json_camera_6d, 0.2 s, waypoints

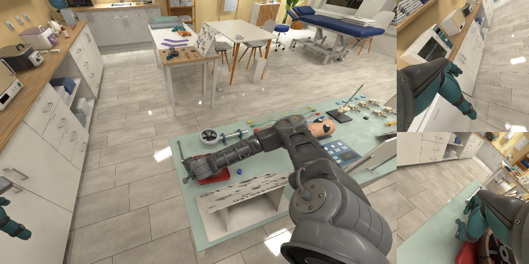R -48 219 820, 1 69 73, -51 -62 59, 13, tips 17 27 107, 17 67 107, 6 43 75, -10 40 66. L -410 190 337, 0 68 73, 86 37 -35, 96, tips 15 12 123, 21 -106 124, 4 -106 125, -13 -107 122. Head -60 47. Camera 767, 0 -68 -73
{"right": {"position": [-0.048, 0.219, 0.820], "rotation": [-0.859, 0.376, -0.348, -0.512, -0.621, 0.594], "gripper": 0.013, "thumb": [0.017, 0.027, 0.107], "index": [0.017, 0.067, 0.107], "middle": [0.006, 0.043, 0.075], "ring": [-0.010, 0.040, 0.066]}, "left": {"position": [-0.410, 0.190, 0.337], "rotation": [0.506, -0.630, 0.589, 0.863, 0.369, -0.346], "gripper": 0.096, "thumb": [0.015, 0.012, 0.123], "index": [0.021, -0.106, 0.124], "middle": [0.004, -0.106, 0.125], "ring": [-0.013, -0.107, 0.122]}, "head": [-1.039, 0.819]}

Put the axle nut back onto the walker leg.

{"right": {"position": [-0.050, 0.229, 0.829], "rotation": [-0.859, 0.375, -0.348, -0.511, -0.622, 0.593], "gripper": 0.013, "thumb": [0.017, 0.027, 0.107], "index": [0.017, 0.067, 0.107], "middle": [0.006, 0.043, 0.074], "ring": [-0.010, 0.040, 0.066]}, "left": {"position": [-0.409, 0.190, 0.338], "rotation": [0.505, -0.631, 0.589, 0.863, 0.368, -0.345], "gripper": 0.096, "thumb": [0.015, 0.012, 0.123], "index": [0.021, -0.106, 0.124], "middle": [0.004, -0.106, 0.125], "ring": [-0.013, -0.107, 0.122]}, "head": [-1.036, 0.820]}
